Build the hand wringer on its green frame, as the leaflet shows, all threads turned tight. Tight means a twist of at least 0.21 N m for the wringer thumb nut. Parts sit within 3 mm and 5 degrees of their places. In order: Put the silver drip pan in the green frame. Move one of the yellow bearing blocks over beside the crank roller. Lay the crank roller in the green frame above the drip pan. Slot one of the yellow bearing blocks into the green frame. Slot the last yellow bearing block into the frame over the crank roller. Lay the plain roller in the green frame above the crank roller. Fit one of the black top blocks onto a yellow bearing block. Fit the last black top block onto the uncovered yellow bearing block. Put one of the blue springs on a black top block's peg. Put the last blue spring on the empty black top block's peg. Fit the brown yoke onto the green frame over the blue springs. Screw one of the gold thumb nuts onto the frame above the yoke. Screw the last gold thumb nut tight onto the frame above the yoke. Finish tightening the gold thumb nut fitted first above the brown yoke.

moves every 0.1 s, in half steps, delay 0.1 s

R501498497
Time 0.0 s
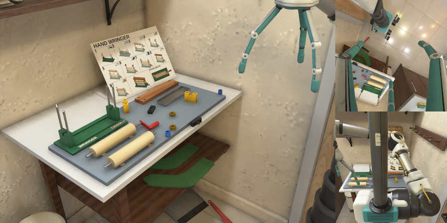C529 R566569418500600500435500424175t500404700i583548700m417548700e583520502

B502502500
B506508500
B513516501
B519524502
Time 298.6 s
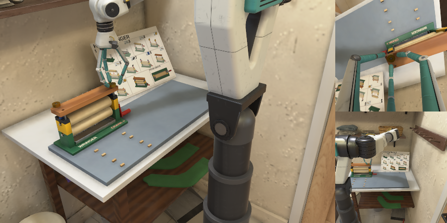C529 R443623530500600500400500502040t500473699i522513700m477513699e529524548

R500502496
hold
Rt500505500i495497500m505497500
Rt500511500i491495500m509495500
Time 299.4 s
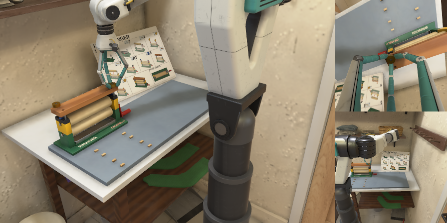C529 R442625530500600500400500502023t500481698i514508699m484509699e528525548

Rt500519493i475485488m526486488
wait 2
R500496496500516500500t500520493i472484487m529485487e498494501
R500496496500532500500
R499496496500544500500t500521492i471484486
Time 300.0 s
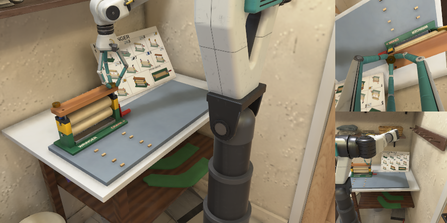C529 R442626530500600500400500506021t500483698i514508698m485509698e528525548

R499496496500546500500t500522492i468483485m530482486
R499496496502534499500t500526490i464482482m533479483
R499496496502520499500t500524490i465485483m531478483
Rt500520493i470490487m527480487
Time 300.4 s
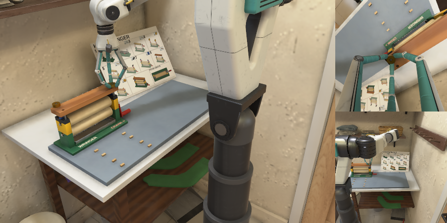C529 R442626530500600500404500527020t500483698i514505698m486511698e528525548

Rt500520493m526479487
Ri469491487m526478486
hold
R501496497500506500500i469492487
R502496499500516500500t500524491i464490484m530475483
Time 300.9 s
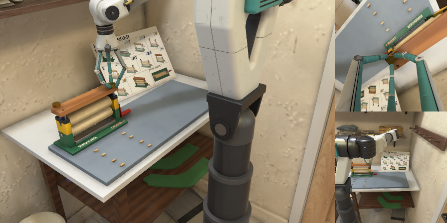C529 R442626530500600500405500531020t500484698i514505698m486511698e528525548

R499496498500526500500t500527489i460488481m534472480
R499496498500532500500t500530487i456487477m537469477
R500496500500534500500i456488478
R502496499500534500500i456489478m536467477e503496501
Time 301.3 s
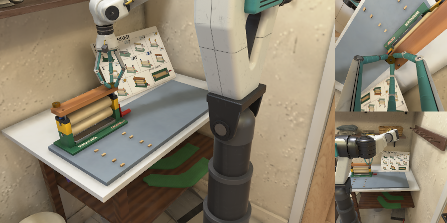C529 R442626530500600500410500544019t500484697i514503698m487512698e528525548

R500496500500528500500t500529488i455491478m535465477
R500494500500518500500
Ri454494478m533462476
hold
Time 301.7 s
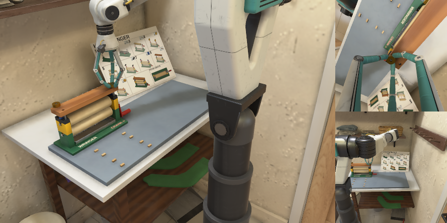C529 R442626530500600499417501556019t500485697i514502698m488514698e528524548

Ri454496478m532461476
Rt501528488i454497478m531460476
R500496500502504499500
R502496499502510499500t501528488i453498478m531459476
R503496501500518500500
R503494501500522500500t501528489i453500479m530457476
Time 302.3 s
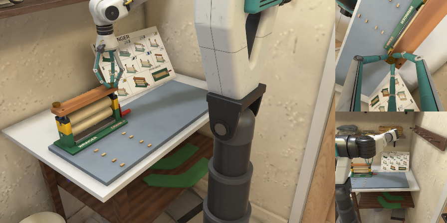C529 R442626530500600500418501557019t500485697i514502697m488513698e528524548

R501494502500524500500
Rt501528489i453502479m529455476
hold
Rt501528489i452504479m529454475
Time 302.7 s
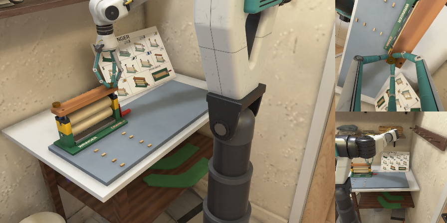C529 R442626530500600499425501566019t500485697i514502698m488513698e528525548

hold
R503496501500504500500t501528489m528453475
Rt501528488
Rt501528488
Rt501515495i474502492m516474490
Rt500500501i500500501m500500501
Rt500499500i501500500m500501500
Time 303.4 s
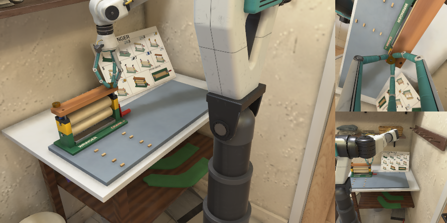C529 R442626530500600499426501567019t500485697i514502698m487513698e528525548

Rt500499500i500501500m499501500
Rt500499499i499503499m498500499
Rt500498499i500503499m497501499
Rt500493501i505509500m494501501
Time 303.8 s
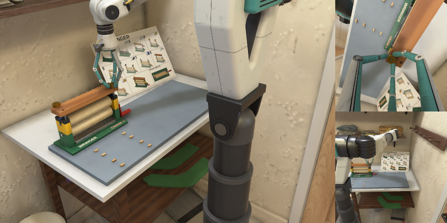C529 R442625530500600499426501568025t500482698i518502699m486515699e528525548

Rt500492502i506511501m493500501
Rt500495502i505510501m494499501
Ri501503501m497498500
Rm498499500
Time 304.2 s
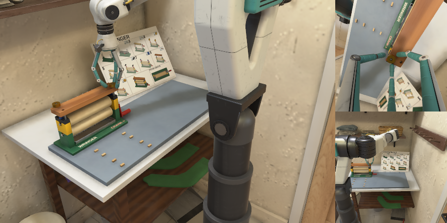C529 R443625530500600499427501568040t500474699i523513699m479515699e528525548

hold
hold
R500478496t500494500i505503500m495503500
R500458496t500489500i509505500m490505500
R503436497
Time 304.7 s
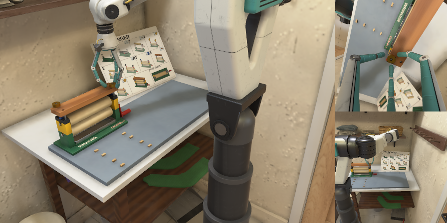C529 R443625530501600499427501568042t500472699i524514700m476514699e528524548

R510428494t500499500i501501500m499500500e519460505
R526430490t500497500i503502500m497502500
R544438485t500494500i505503500m496503500
R571450479t500494500m495503500
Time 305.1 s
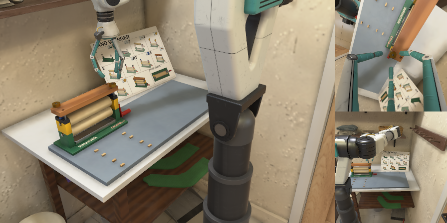C529 R445613529500600499427501568061t500463699i532519700m468518699e531518549

R593460475
R609468471
R610472468e599484522
R592478473
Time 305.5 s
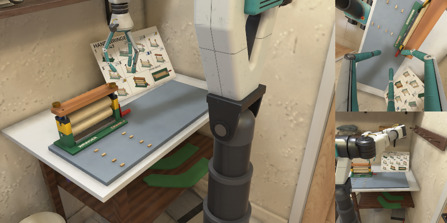C529 R458607526500600500427500568069t500459699i535521700m465521699e544515553

R569482478
R539490485
R518494491
hold
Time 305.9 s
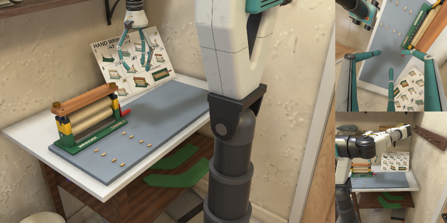C529 R471604523500600500427500568069t500459699i535521700m465521699e555513555

hold
hold
R501498497
hold
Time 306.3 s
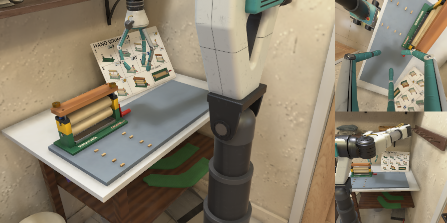C529 R472604523500600499427501568069t500459699i535521700m465521699e555513555

hold
hold
hold
hold
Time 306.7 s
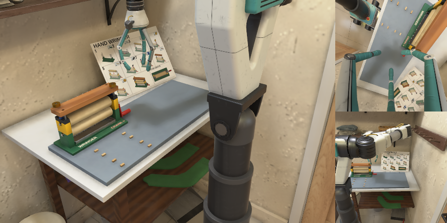C529 R472604523500600499427501568069t500459699i535521700m465521699e555513555

done
